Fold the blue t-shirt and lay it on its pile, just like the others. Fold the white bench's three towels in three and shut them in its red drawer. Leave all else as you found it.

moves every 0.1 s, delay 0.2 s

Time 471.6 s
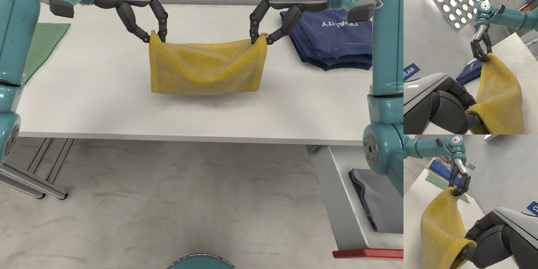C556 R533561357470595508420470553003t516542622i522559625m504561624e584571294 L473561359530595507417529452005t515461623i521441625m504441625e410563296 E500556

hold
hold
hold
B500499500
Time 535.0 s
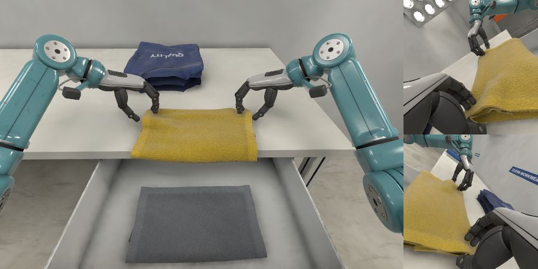C541 R532576363477597501414479547029t515525624i521569625m504569625e579567292 L459576362523597503416521451038t515479624i521426625m504426625e410565290 E500541

R503498500t500499500i500501500m500501500 L497499501501502501500
R503497501501498498500t500497500i500503500m500502500 L496497501501503502500i500499500m500499500
R504496502502497498500i500502500 L496496501501503502500t500501500i500499500m500499500
R504495503502496497500i500503500m500503500 L496495502502504503500
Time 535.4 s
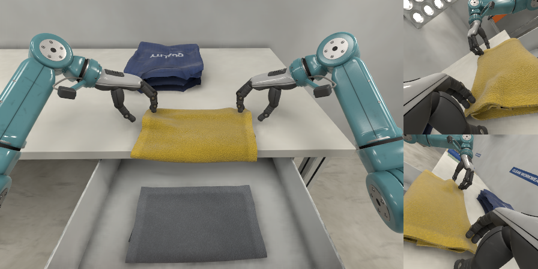C541 R534575363478598502414480546041t515519624i521575625m504576625e580566292 L458575362522598503415521452046t515483624i521423625m504423625e410564290 E500541

R503495503502495497500t500498500 L497494503502505503500
R502494504501494497500 L498493505502506503500
R501493505501494497500 L499493506501506503500
R500492506501494497500 L499493506501506503500
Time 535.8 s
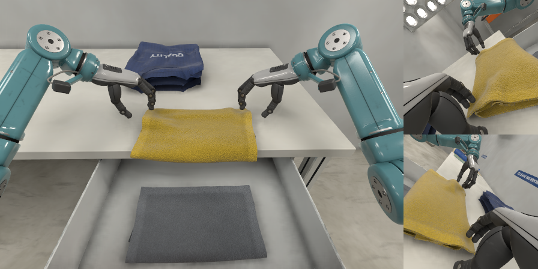C541 R535573364482598504410482539047t515516624i521578625m504578625e579563294 L456573363518598504411518459047t515484624i521422625m504422625e411561291 E500541

R500493505501494498500 L500493505501506502500
R500494504501494498500 L500494504501505502500
R500495504501496498500 L500495504501504502500
R500496503501497499500 L500497503501503501500
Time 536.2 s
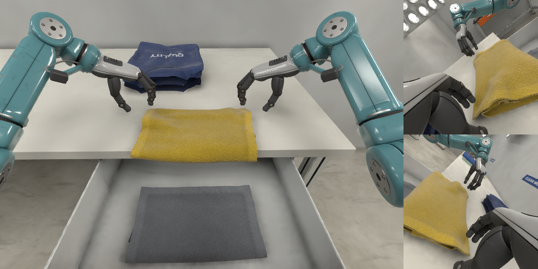C541 R536570366485599503406485531047t515516624i521578625m504578625e576555297 L456570366515599504407516467047t515484624i521422625m504422625e414555295 E500541

R500497502501498499500 L500497503500502501500
L500499502500501501500
R500500501
hold
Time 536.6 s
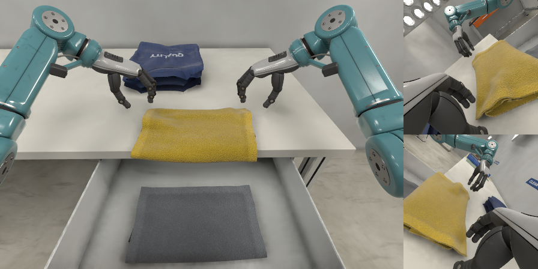C541 R536569368487599504405486527047t515516624i521578625m504578625e574551298 L456569367514599504405514471047t515484624i521422625m504422625e417551296 E500541

hold
R499500501500499501500 L501501500500500499500
R498501502500499502500t500501500i500499500m500499500 L503502501501500498500m500501500
R497503503501500503500 L505502503501501497500
